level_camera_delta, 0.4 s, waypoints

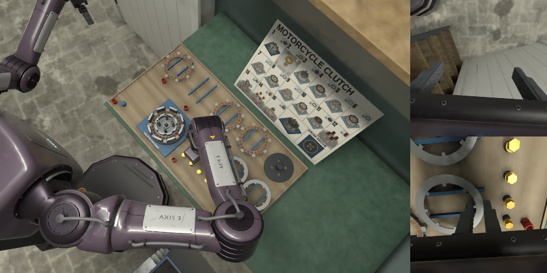R -2 1016 210, 0 100 0, -74 0 -68, 15. L -427 929 730, -1 100 0, -39 0 92, 110. Base. Camera 1056, 1 97 26, 100 -1 0

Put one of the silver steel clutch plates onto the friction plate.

R450441522500500500485 L500500500500500500500 B500500500
